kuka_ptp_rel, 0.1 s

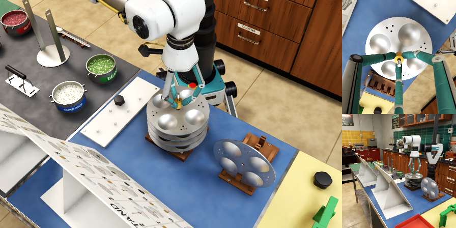R joints 109 47 -94 69 -84 98 73, 643 -300 155, 0 0 -100, -63 78 0, 15, tips 0 -14 199, 12 7 199, -12 6 199. Torso joints 286. Base. Camera 1222 -485 879, -59 17 -79, 28 96 0

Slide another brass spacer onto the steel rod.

PTP_REL {A1 -0.10, A2 0.03, A3 0.01, A4 0.08, A5 -0.04, A6 -0.09, A7 0.05}
GRIP(0.0)
